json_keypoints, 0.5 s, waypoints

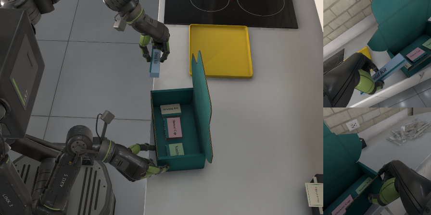R 476 -178 49, 67 49 -56, 59 -81 0, 35, tips 15 12 124, 15 81 126, 6 43 74, -10 40 66, -21 39 60. L 453 114 130, 0 -16 -99, -100 0 0, 13, tips 15 -28 124, 15 -66 125, 7 -45 62, -11 -43 56, -22 -41 51. Base. Camera 506 -711 1023, -2 58 -81, 100 5 0
{"right": {"points": [396.4, -236.2, 116.7, 460.3, -155.5, 49.3, 492.7, -199.7, 49.3], "thumb": [15.0, 12.5, 124.0], "index": [14.8, 81.1, 125.6], "middle": [6.3, 43.5, 74.0], "ring": [-9.8, 40.3, 66.3], "little": [-21.3, 38.9, 60.0]}, "left": {"points": [452.5, 133.1, 248.6, 436.4, 113.7, 130.1, 469.0, 113.6, 130.2], "thumb": [15.3, -27.7, 124.3], "index": [15.0, -65.5, 125.2], "middle": [6.8, -44.9, 62.4], "ring": [-10.5, -42.5, 56.1], "little": [-21.9, -41.5, 51.3]}, "base": [0.0, 0.0, 0.000]}

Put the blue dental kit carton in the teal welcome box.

{"right": {"points": [399.8, -180.5, 117.6, 469.6, -105.1, 50.0, 498.2, -151.1, 49.9], "thumb": [15.1, 12.7, 124.0], "index": [15.0, 80.2, 125.8], "middle": [6.3, 43.5, 74.2], "ring": [-9.8, 39.9, 65.5], "little": [-21.0, 38.9, 60.1]}, "left": {"points": [452.5, 133.2, 248.6, 442.7, 113.7, 130.2, 462.7, 113.6, 130.3], "thumb": [16.1, -37.9, 121.6], "index": [16.5, -55.9, 122.7], "middle": [6.7, -45.0, 62.7], "ring": [-10.3, -42.4, 56.2], "little": [-21.5, -41.5, 51.4]}, "base": [0.0, -0.1, 0.000]}
